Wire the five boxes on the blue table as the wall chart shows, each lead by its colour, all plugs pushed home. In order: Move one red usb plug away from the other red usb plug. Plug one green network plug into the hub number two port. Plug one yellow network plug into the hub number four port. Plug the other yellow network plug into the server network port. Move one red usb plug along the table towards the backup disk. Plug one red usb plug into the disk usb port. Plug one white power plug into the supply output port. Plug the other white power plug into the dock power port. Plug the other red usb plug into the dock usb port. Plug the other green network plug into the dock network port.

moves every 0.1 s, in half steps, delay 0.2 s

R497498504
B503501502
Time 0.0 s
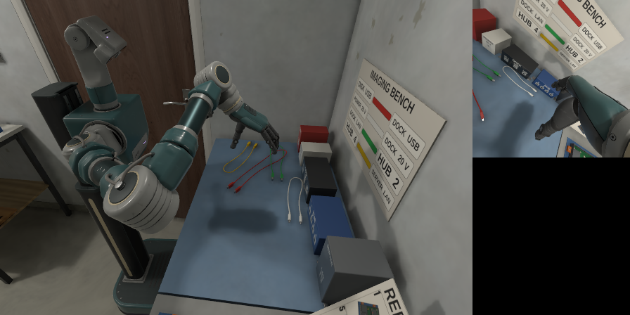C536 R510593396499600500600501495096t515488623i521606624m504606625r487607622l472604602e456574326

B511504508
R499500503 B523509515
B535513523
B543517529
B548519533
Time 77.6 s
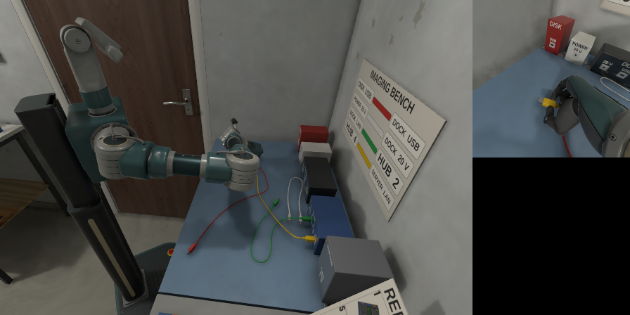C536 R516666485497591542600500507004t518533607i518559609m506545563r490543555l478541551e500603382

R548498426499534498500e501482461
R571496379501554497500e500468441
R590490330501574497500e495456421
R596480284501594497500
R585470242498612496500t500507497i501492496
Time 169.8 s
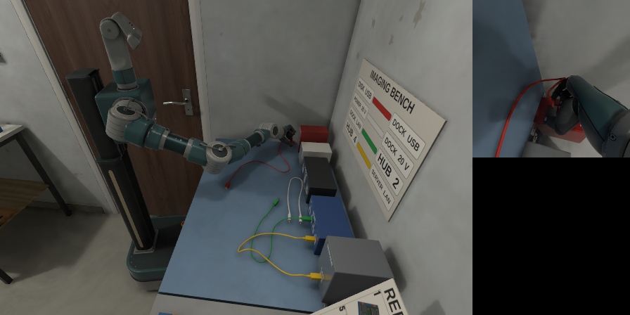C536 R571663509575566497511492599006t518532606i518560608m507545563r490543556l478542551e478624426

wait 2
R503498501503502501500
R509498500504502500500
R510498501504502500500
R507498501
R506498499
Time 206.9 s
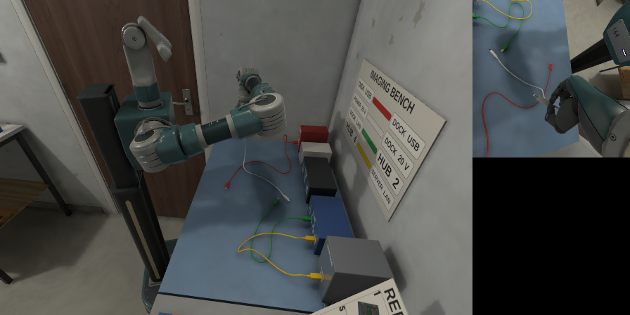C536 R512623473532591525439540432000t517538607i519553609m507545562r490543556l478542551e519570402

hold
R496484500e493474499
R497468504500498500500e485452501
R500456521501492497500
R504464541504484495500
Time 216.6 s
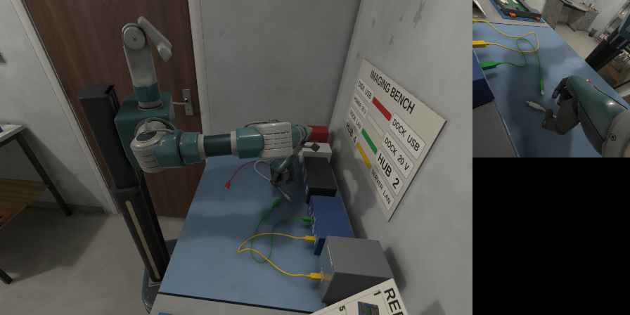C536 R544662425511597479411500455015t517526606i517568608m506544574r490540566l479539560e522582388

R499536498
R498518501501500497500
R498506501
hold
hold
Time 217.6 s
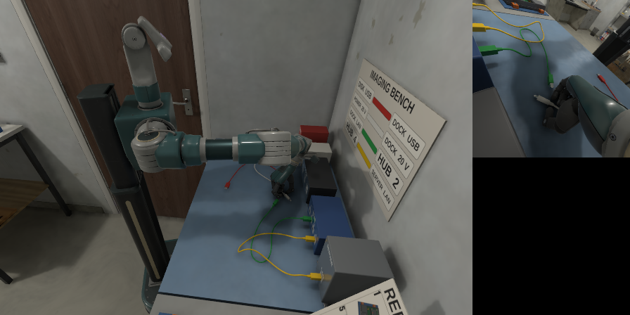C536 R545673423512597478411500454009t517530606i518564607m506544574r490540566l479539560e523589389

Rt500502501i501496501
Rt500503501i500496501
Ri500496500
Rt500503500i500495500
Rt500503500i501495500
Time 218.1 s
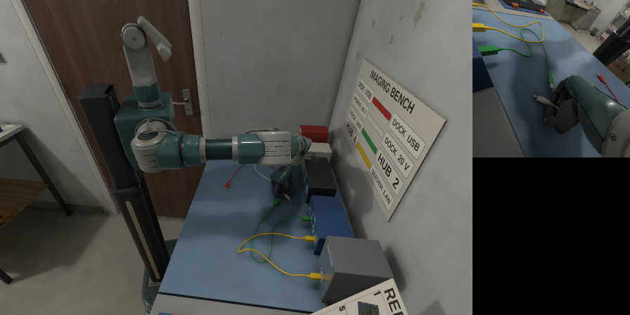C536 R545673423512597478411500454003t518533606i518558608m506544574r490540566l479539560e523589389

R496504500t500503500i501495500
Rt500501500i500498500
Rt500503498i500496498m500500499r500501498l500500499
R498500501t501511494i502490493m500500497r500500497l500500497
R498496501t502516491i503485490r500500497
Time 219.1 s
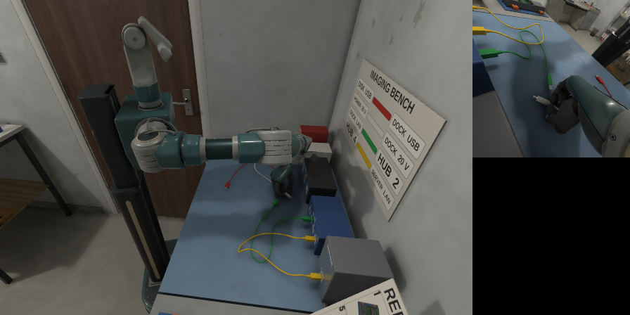C536 R545670423511597478411500454000t517537606i520552607m506544569r490540562l479540555e523588388

Rt501508496m500500497l500500498
hold
Rm500500497r500501498l500501499
hold
R498496501
R496482502t501509496i501492496m500501499r499501499l500501499
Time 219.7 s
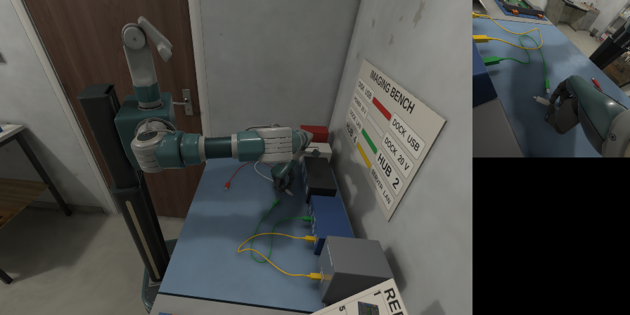C536 R545666423511597478411500454000t517537606i519552608m506544565r491540558l479540552e522585387

R497466506500496500500
R494442519500482496500
R492430532501464490500i502491495r500502499
R489432547504452486500e490440519
R489450554504450486500
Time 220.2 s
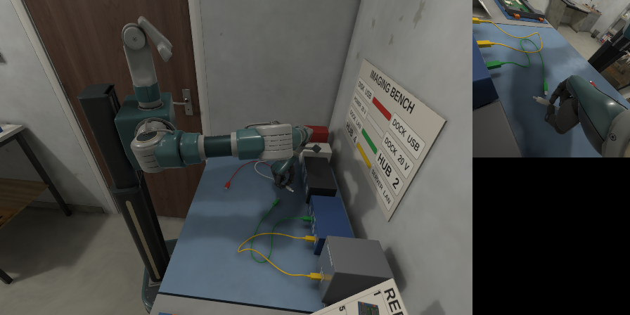C536 R545660424513597479413501450000t517537607i519552608m506545563r490541556l478541551e522581387

R490470560504450486500
R491486562507448487500
R491496562509448488500
R492508561510448490500
R495524562510448490500
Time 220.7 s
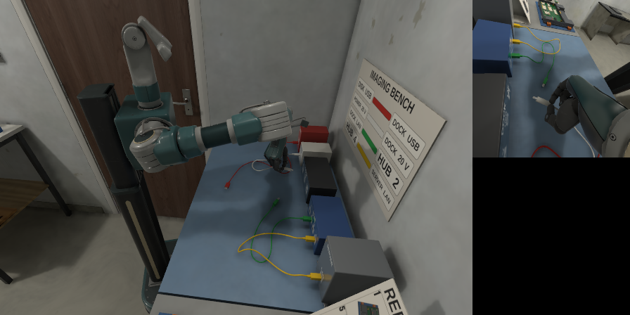C536 R544649438530595493443512419000t517537607i519552608m506545563r490543556l478541551e520570393

R499540557510450490500
R511558542510458492500t502511494i502491494
R523564522509470495500t502513493i503489493
R523548508505484497500t502514492i503487492e510544492
R511524503t502516490i503486490e508538493
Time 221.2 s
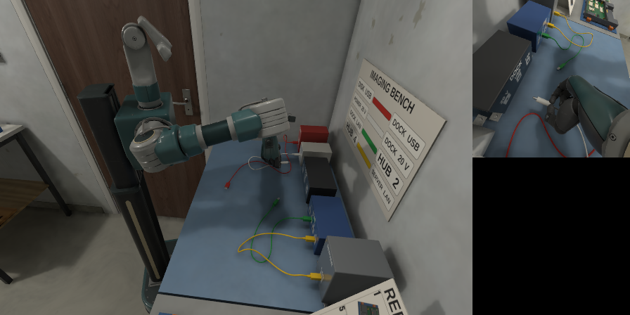C536 R544656453536592516483523404000t517537607i519552608m506545563r490543556l478541551e520572399

R503506501t502515491i503487491
Rt501511494i502491494l500501499
Rt502510495i502491495
hold
hold
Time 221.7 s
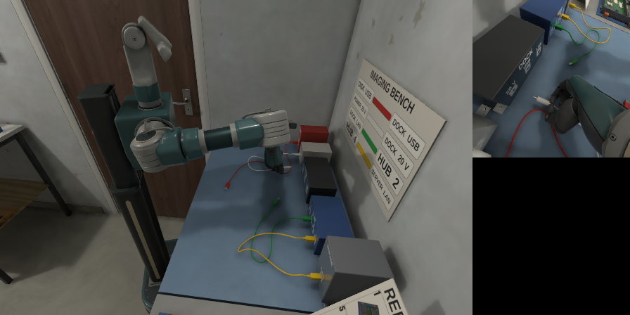C536 R548663454536591521490526404000t517537607i519552608m506545563r490543556l478542551e521578398

R504500500499500503500
R513502500501500506500
R523502501502502512500
R530502500503502519500
R532502501503502521500
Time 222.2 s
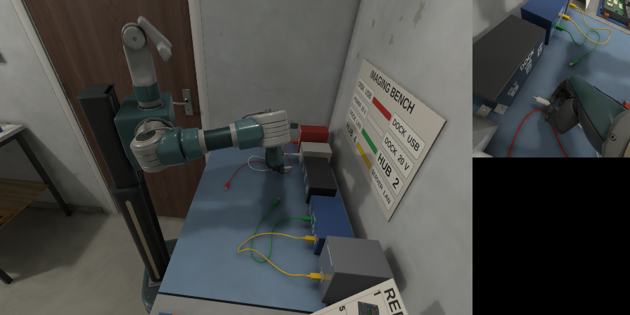C536 R549663454534592521489526404000t517537607i519552608m506545563r490543556l478542550e522579397

R533502498502502517500
R525500500501502511500
R514498501
R504498503
hold
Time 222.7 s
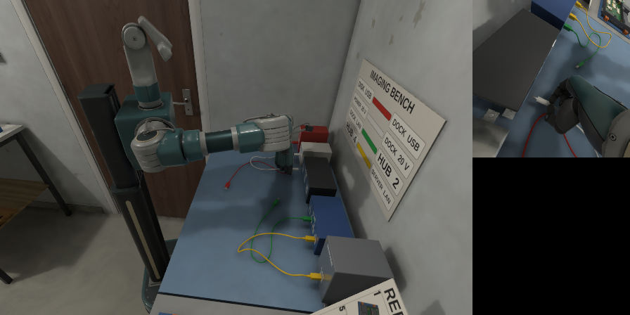C536 R556664454521595522483526405000t517537607i519552608m506545563r490543556l478542550e522582397

R498500501
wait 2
R500498500502500504500
R502498499503500510500
R504498500503502510500
R507500501
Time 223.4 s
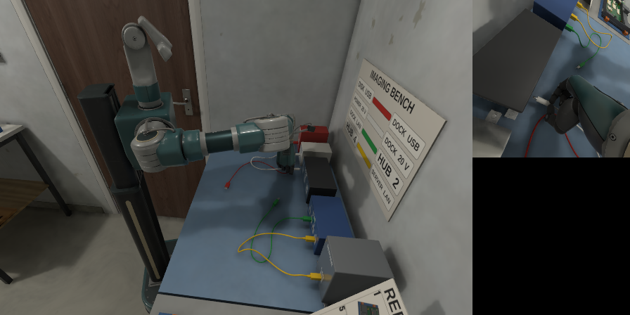C536 R557664454520595522483526405000t517537607i519552608m506545563r490543556l478542550e522583398

R505498502
R506498499
R506498499
R509500500t502511494i502490494l500499501
R511500499499500498500t502513493i502488492
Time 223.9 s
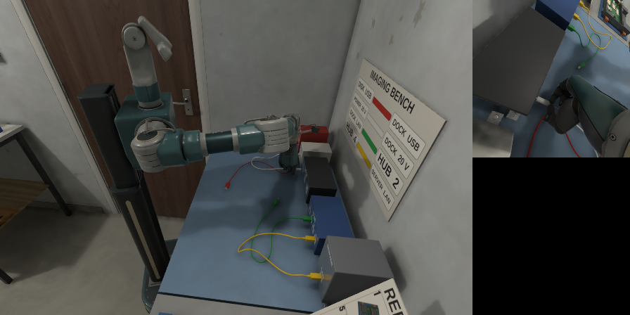C536 R559664454516596524481526405000t517537607i519552608m506545563r490543556l478542550e522584398

R512498498t503515492i503487491
Rt503516490i503485489
Rt503518489i503483488
Rt503520487i504482486
hold
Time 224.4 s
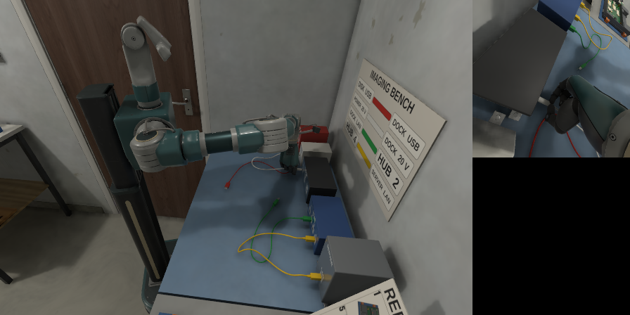C536 R560664454516596523481526405000t517537607i519552609m506545563r490543556l478542551e522584398

hold
Rt504519488
R509498495
R511498494t504518488i504483487
R513498495
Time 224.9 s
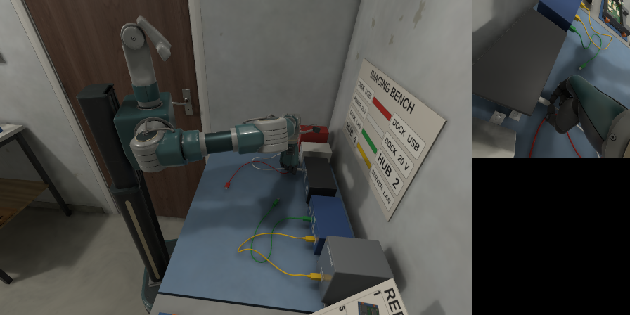C536 R560664454516596523481526405000t516538607i519552609m506545563r490543556l478542551e522584398

R516496496
R518496495
R521496493
R519498494
R519496494
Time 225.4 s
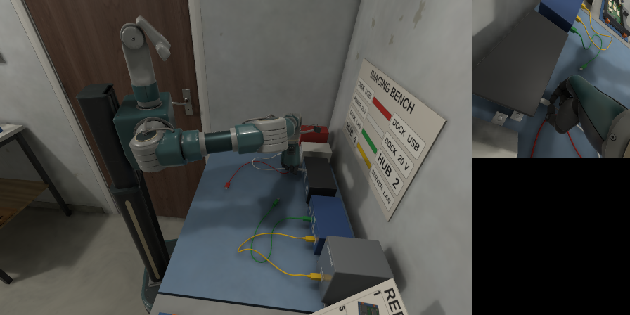C536 R561664453516596523482526405000t516538607i519552609m506545563r490543556l478542551e522585399

R522496495
R524496494
hold
R502502499500500500500
R501500497
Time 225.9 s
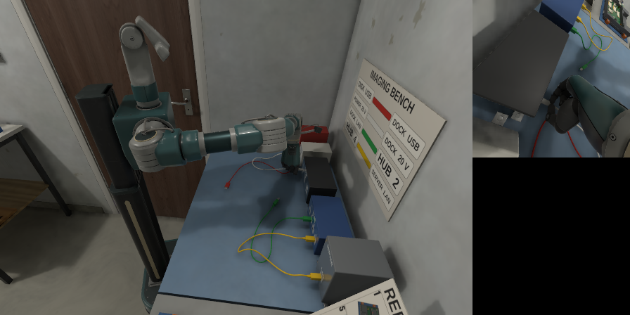C536 R561664453515596523482526405000t516538607i519553609m506545563r490543556l478542551e522585399

R502500499500500500500
Rt504517489i504483488
hold
hold
R500496496499502498500
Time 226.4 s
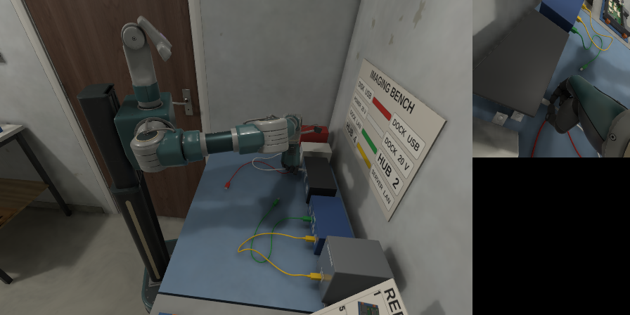C536 R561664453515596524482526405000t516538607i519552609m506545563r490543556l478542551e522585399

R498496496t503511493i503490492m500500502r500499502l501500501
R496498497t501499498i500505497m500500504r500499504l501498503
R496498497t500488501i498516499m500498508r500497507l501498507
R496492497t500487500i498518500m500499506r500499505l500499504
R494480497t500486500i498514501l500500503
R486452496t500494499i499505500m500500505r500500502l500500502
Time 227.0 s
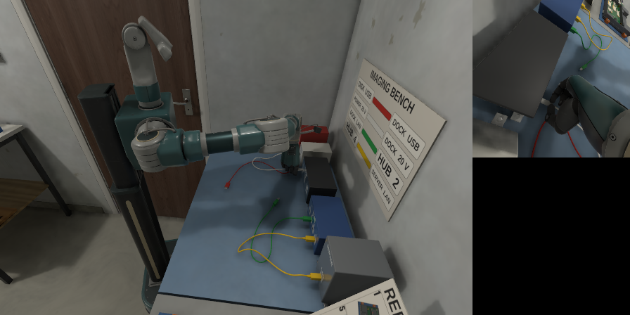C536 R561664453516596523481526405001t517535606i519558606m506544567r490541560l478540554e522584398

R476426493500504500500t500498500i500501500m500500504r500500502
R446424493496522497500r500500502
R419444494492542493500r500500502l501500501
R406472499487554493500
R410490501488556495500
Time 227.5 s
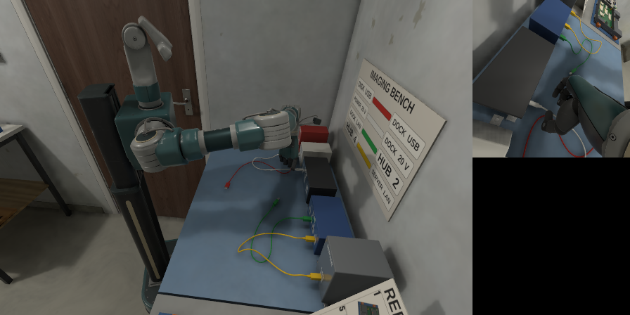C536 R556651451518596522476526406019t517523606i517571607m506543574r490541564l478539558e521577394

R414502501486556496500l500500501
R420504500486558496500e498498522
R424502503486558499500
R428500503487558500500
R430500502486556503500
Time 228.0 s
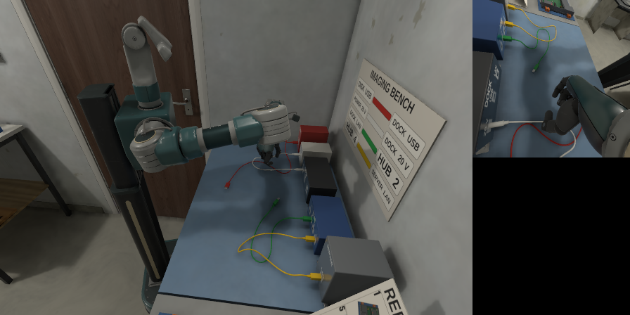C536 R535648450529596500437519425019t517523607i517571608m506543574r490541566l479539560e521574396

R432502501486556503500
R432502501487556505500
R432504501487556505500
R429504500488556507500
R427506499488556507500
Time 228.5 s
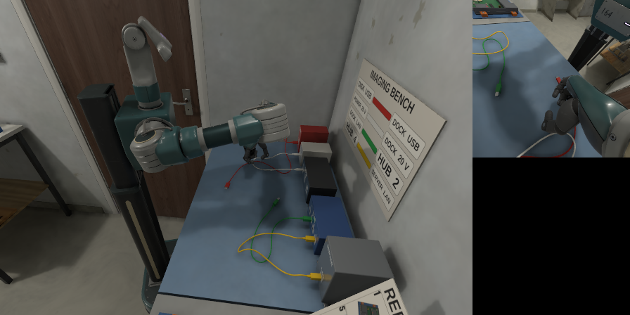C536 R518648449521594475408511461019t517523606i517571608m506543574r490541566l479539560e521575398

R424508498490556508500
R422514495490556508500
R426536486491552509500
R435554476493544508500
R459548479497528506500
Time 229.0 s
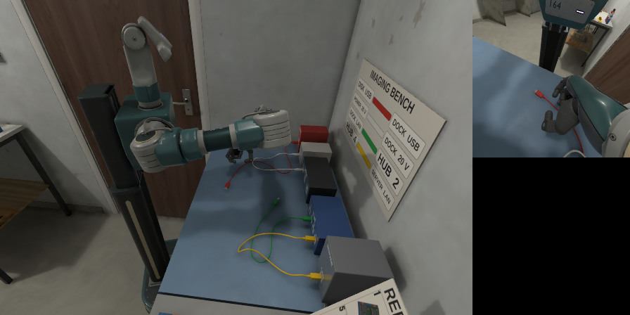C536 R499649448500592460400504508019t517523606i517571608m506543574r490541566l479539560e521577393

R483528489
hold
hold
R498500501
hold
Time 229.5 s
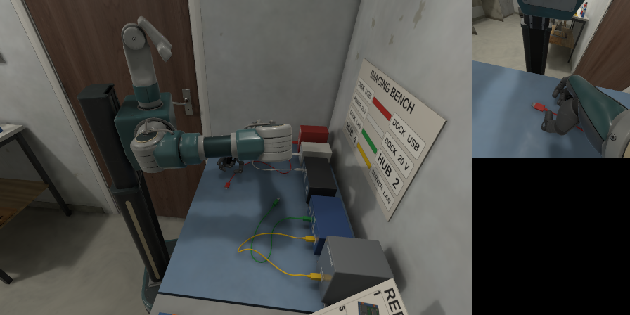C536 R490658443488590458404500529019t517523606i517571608m506543574r490541566l479539560e522583386

hold
R494508497
R491518491
R487536484502500499500
R486550478502502499500
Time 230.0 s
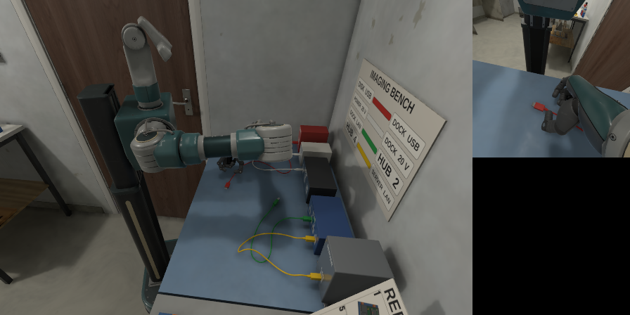C536 R490659443488590459404500528019t517523606i517571608m506543574r490541566l479539560e522583386

R487556480
R489552483
R492536493
R495520498
hold
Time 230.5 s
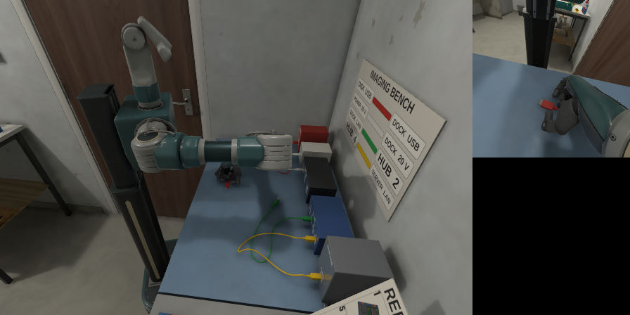C536 R487670439488591459404500529019t517523606i517571608m506543574r490541566l479539560e523589384

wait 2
Rt500505501i500496501
R498502501
Rt500505500i500496500
Ri500495500
hold
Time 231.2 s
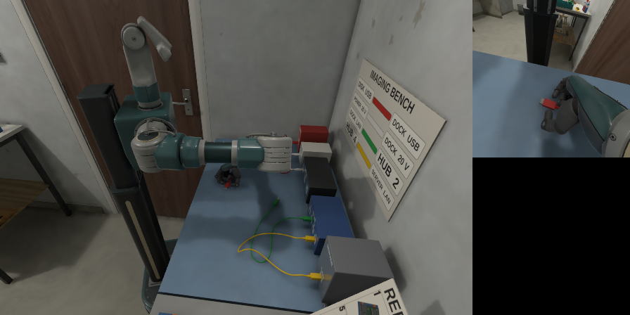C536 R486672438488591459404500529015t518526607i517568607m506543574r490541566l479539560e523590384

Rt499502500i500496501
Rt499502500i500496500
Rt499503500i500496500
Rt500503500i501495500
Rt500504501
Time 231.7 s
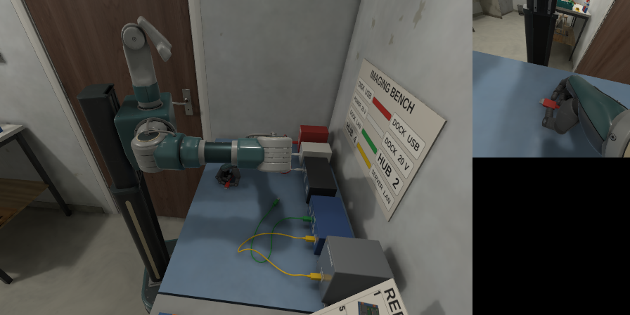C536 R486672438488591459404500529009t518529606i518562607m506543574r490541566l479539560e523590384

Rt500501499i500499499
Rt500505497i501495497m500500497r500500498l500500498
Rt500509495i501492495r500500497l501500497
R498498501i502491496m500500497
R498494501t501510496i502489496m500500497r500500497l501501497
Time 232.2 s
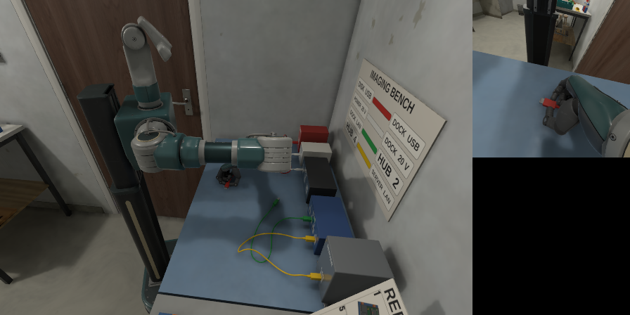C536 R486672438488591459404500529006t518531606i518560607m506543574r490541566l479539560e523590384

R498486501t500510496i502489495m500500497r500500497
R498478501t500506497i501492496m500500497l500500498
R498470501t500503498i500495497m500500497r500500497l500500498
R496466502m500500497l500500498
R498472501500500500500m500500497r500501497l500501498
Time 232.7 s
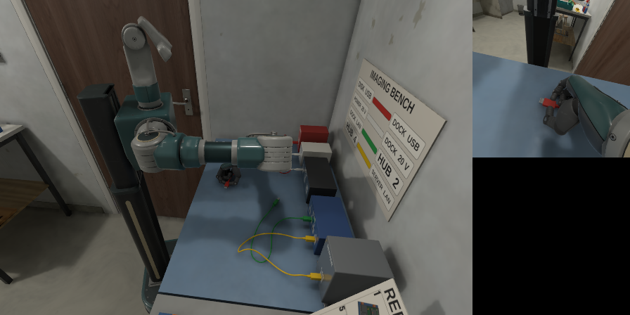C536 R487670438488591459404500529005t518532606i519560608m506544568r490541561l479540555e522589383

R498486501m500500497l500501498
hold
Rm500501498r499501498l500501498
hold
R496496502
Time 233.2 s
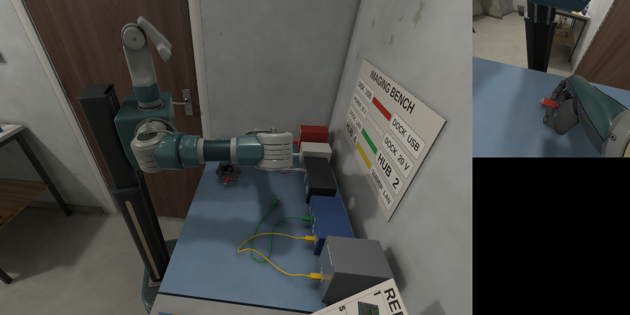C536 R487665438488591460404500529005t518532606i518560608m506544563r490542556l478542551e522586382

R498484501t500504498i501494497m500501500r500501500
R503466501500496500500e498476496
R517442502500482500500e498464508
R531428503500464500500e497458524
R550438504499452503500i502493496e499472539
R563460502497446504500t500506497i502492496e499482548
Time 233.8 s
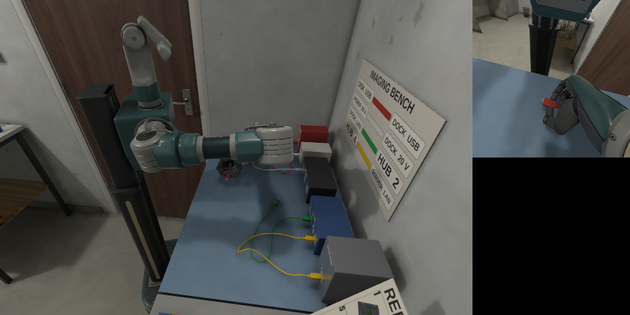C536 R489657438491591459402500522006t518532606i518560608m506545563r490543556l478542551e522582382

R567478502496446502500t500507496i502491495
R564488501497446499500t500509495i501490494
R562492500497446499500t500510495i501489493
R559496500498446501500t500511495i502487493
R559498500498446501500
